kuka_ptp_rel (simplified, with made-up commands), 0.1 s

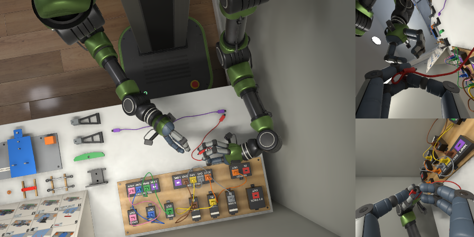R joints -23 -23 126 131 -23 45, 480 13 165, 80 56 -22, -8 -27 -96, 20, tips 0 -19 130, 12 18 130, -12 18 131. L joints 9 7 101 68 -91 -110, 501 52 155, -16 -97 19, 56 -25 -79, 0, tips 0 -5 121, 12 -15 140, -12 6 125. Torso joints 546. Base. Camera 461 -22 1401, -7 2 -100, 18 98 0

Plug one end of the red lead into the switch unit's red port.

R: PTP_REL {A1 0.13, A2 -0.01, A3 0.05, A4 -0.46, A5 0.42, A6 1.72}
R: GRIP(20.4)
